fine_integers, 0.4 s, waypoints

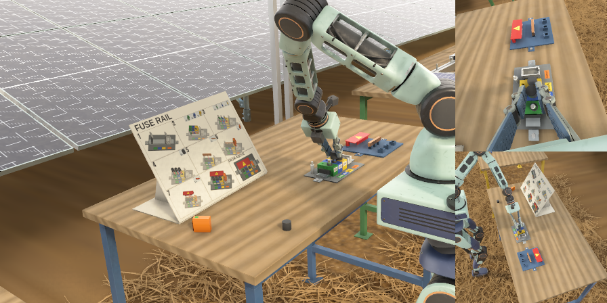R 465 -268 927, 13 -65 -75, -98 -19 0, 22. Base. Camera -370 1098 1491, 65 -69 -32, -74 -66 -8
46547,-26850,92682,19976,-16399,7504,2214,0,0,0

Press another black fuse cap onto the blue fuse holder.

46508,-27146,90332,19977,-16466,7423,30,-1,2,0
